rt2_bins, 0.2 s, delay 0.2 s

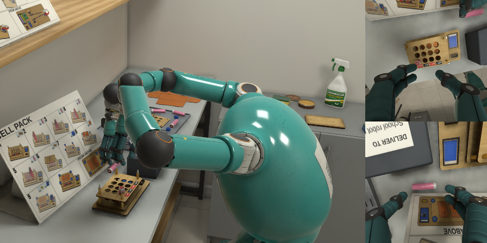R 524 65 65, 1 1 -100, 14 99 1, 76, tips 0 -47 146, 12 46 146, -12 46 147. L 417 243 167, 3 7 -100, -33 -94 -8, 37, tips 0 28 145, 12 -26 147, -12 -27 147. Base. Camera 28 1426 858, 17 -90 -41, -98 -21 6

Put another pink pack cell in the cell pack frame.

0 128 126 117 128 128 127 102 128 128 128 128 128 128 128 128 128 128 128 128 128 128 128 179 128 128 128 128 128 128 128 128 128 128 128 128
